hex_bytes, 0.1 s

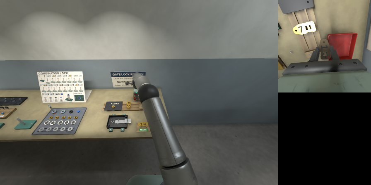R -20 662 717, -2 99 11, 11 -11 99, 35. Camera 750, 0 65 76, 100 0 0

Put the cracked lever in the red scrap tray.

7898CB8317E27FC819FFF
